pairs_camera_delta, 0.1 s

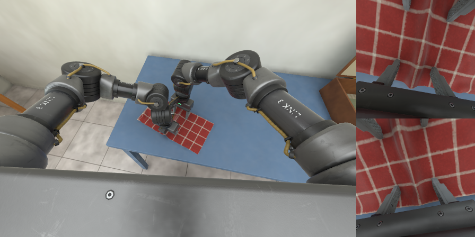R 14 -27 803, -6 58 81, -86 -44 25, 70. L -45 59 753, 9 36 93, 86 44 -25, 68. Base. Head 3 60. Camera 696, 0 -50 -87

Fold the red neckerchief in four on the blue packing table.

R: position x=+0 y=+2 z=+2 rotation rx=-0.3 ry=-0.1 rz=+0.0 grip=-1 | L: position x=-1 y=+1 z=+3 grip=+3 | base forward=+0 left=+0 turn_left=+0.0
